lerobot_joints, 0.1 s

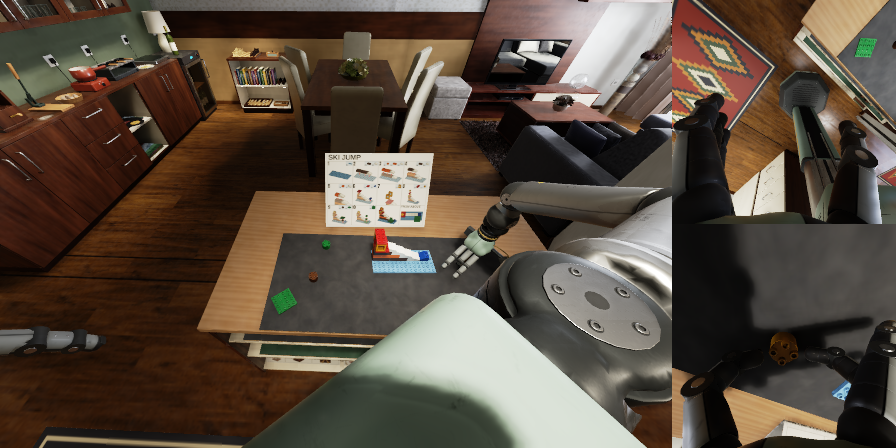R joints 87 101 -123 84 -53 5 -16, 244 -690 26, 2 1 -100, -1 100 1, 43, tips 0 -31 129, 23 100 131, 0 29 130, -23 102 129. L joints -10 135 41 137 -66 45 -102, 351 249 418, 0 0 -100, 0 -100 0, 126, tips 0 76 145, 23 -74 147, 0 -74 147, -23 -74 147. Torso joints 819. Base. Head -33 48. Camera 119 -45 724, 56 -36 -74, -54 -84 0
{"right_j1.pos": 87.5, "right_j2.pos": 101.0, "right_j3.pos": -123.2, "right_j4.pos": 84.0, "right_j5.pos": -53.2, "right_j6.pos": 4.8, "right_j7.pos": -16.1, "right_grip.pos": 34, "right_thumb_x.pos": 0.0, "right_thumb_y.pos": -30.9, "right_thumb_z.pos": 129.3, "right_index_x.pos": 23.0, "right_index_y.pos": 100.3, "right_index_z.pos": 131.2, "right_middle_x.pos": 0.0, "right_middle_y.pos": 29.4, "right_middle_z.pos": 130.5, "right_ring_x.pos": -23.0, "right_ring_y.pos": 102.2, "right_ring_z.pos": 128.9, "left_j1.pos": -10.4, "left_j2.pos": 134.5, "left_j3.pos": 40.6, "left_j4.pos": 136.8, "left_j5.pos": -65.9, "left_j6.pos": 44.9, "left_j7.pos": -102.3, "left_grip.pos": 100, "left_thumb_x.pos": 0.0, "left_thumb_y.pos": 75.7, "left_thumb_z.pos": 144.9, "left_index_x.pos": 23.0, "left_index_y.pos": -74.1, "left_index_z.pos": 146.5, "left_middle_x.pos": 0.0, "left_middle_y.pos": -74.1, "left_middle_z.pos": 146.5, "left_ring_x.pos": -23.0, "left_ring_y.pos": -74.1, "left_ring_z.pos": 146.5, "t1.pos": 819.0, "forward.pos": 0.0, "left.pos": 0.0, "turn_left.pos": 0.0, "pan.pos": -32.7, "tilt.pos": 47.8}

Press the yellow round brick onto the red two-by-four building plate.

{"right_j1.pos": 87.0, "right_j2.pos": 100.3, "right_j3.pos": -124.4, "right_j4.pos": 83.6, "right_j5.pos": -51.5, "right_j6.pos": 5.1, "right_j7.pos": -15.6, "right_grip.pos": 20, "right_thumb_x.pos": 0.0, "right_thumb_y.pos": -19.7, "right_thumb_z.pos": 129.3, "right_index_x.pos": 23.0, "right_index_y.pos": 102.6, "right_index_z.pos": 129.2, "right_middle_x.pos": 0.0, "right_middle_y.pos": 20.2, "right_middle_z.pos": 130.5, "right_ring_x.pos": -23.0, "right_ring_y.pos": 102.0, "right_ring_z.pos": 129.2, "left_j1.pos": -10.3, "left_j2.pos": 134.5, "left_j3.pos": 40.6, "left_j4.pos": 136.8, "left_j5.pos": -66.0, "left_j6.pos": 45.0, "left_j7.pos": -102.3, "left_grip.pos": 100, "left_thumb_x.pos": 0.0, "left_thumb_y.pos": 75.7, "left_thumb_z.pos": 144.9, "left_index_x.pos": 23.0, "left_index_y.pos": -74.1, "left_index_z.pos": 146.5, "left_middle_x.pos": 0.0, "left_middle_y.pos": -74.1, "left_middle_z.pos": 146.5, "left_ring_x.pos": -23.0, "left_ring_y.pos": -74.1, "left_ring_z.pos": 146.5, "t1.pos": 819.1, "forward.pos": 0.1, "left.pos": 0.0, "turn_left.pos": 0.0, "pan.pos": -32.6, "tilt.pos": 47.8}
